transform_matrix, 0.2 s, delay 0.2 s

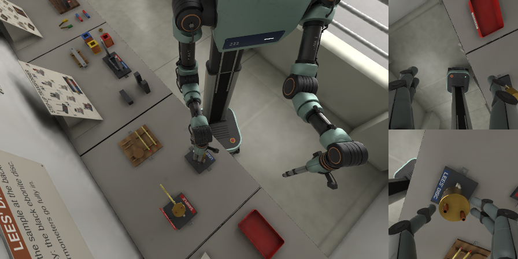R 406 -249 120, 0 0 -100, 85 -52 0, 65, tips 0 -42 145, 12 41 146, -12 41 146. L 611 117 308, 0 0 -100, 0 -100 0, 126, tips 0 75 145, 12 -74 147, -12 -74 147. Base. Camera 684 -333 1084, -39 7 -92, 19 98 0
right matrix: 0.519 0.855 0.001 0.406 0.855 -0.519 0.001 -0.249 0.001 0.001 -1.000 0.120; gripper: 0.065; thumb: 0.000 -0.042 0.145; index: 0.012 0.041 0.146; middle: -0.012 0.041 0.146
left matrix: 1.000 -0.001 -0.001 0.611 -0.001 -1.000 0.002 0.117 -0.001 -0.002 -1.000 0.308; gripper: 0.126; thumb: 0.000 0.075 0.145; index: 0.012 -0.074 0.147; middle: -0.012 -0.074 0.147
base: 0.000 0.000 0.000

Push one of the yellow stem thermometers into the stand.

right matrix: 0.328 0.944 -0.026 0.393 0.940 -0.323 0.109 -0.272 0.094 -0.060 -0.994 0.180; gripper: 0.042; thumb: 0.000 -0.029 0.146; index: 0.012 0.029 0.146; middle: -0.012 0.029 0.146
left matrix: 1.000 -0.001 0.000 0.610 -0.001 -1.000 0.002 0.117 0.000 -0.002 -1.000 0.308
